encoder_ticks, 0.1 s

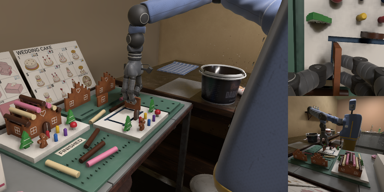R joints 109 39 -115 115 -70 10 64, 689 -176 92, -1 5 -100, -18 98 5, 4, tips 0 -13 176, 15 13 178, -15 14 177. Torso joints 619. Camera 13 620 503, 57 -74 -36, -78 -62 4
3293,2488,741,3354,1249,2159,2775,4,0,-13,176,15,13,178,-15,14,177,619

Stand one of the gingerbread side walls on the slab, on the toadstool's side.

3293,2489,739,3355,1251,2155,2775,0,0,0,171,15,3,174,-15,4,174,620
